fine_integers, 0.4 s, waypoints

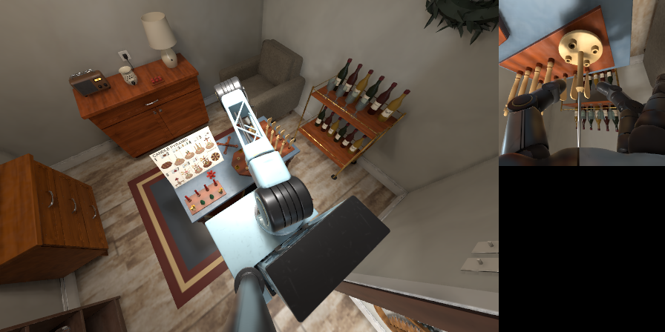R 789 -414 154, -27 -56 -79, 89 -46 2, 56, tips 0 -41 176, 30 125 157, 0 38 178, -30 125 157. Camera -5 166 1151, 40 -28 -87, -57 -82 0
78937,-41388,15380,22902,13807,-7759,5566,0,-4119,17574,3034,12496,15654,0,3777,17841,-3034,12492,15657

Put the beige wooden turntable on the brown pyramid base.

77989,-43055,12837,22818,13904,-7706,4047,0,-3373,17580,3034,12443,15624,0,2853,17840,-3034,12442,15626
